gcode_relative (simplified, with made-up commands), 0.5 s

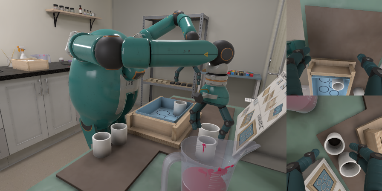R 573 -240 957, 0 0 -100, -91 41 0, 69, tips 0 -44 146, 12 43 147, -12 43 147. L 372 218 1011, 0 -1 -100, 100 0 0, 110, tips 0 64 146, 12 -63 147, -12 -63 147. Base. Camera 631 -789 1214, -46 84 -28, 87 48 3

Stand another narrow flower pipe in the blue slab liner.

T1 G91 G1 X0.1 Y-0.1 Z-37.0 A0.0 B0.0 C0.0 S71.1
T2 G91 G1 X0.0 Y0.0 Z0.0 A0.0 B0.0 C0.0 S110.0
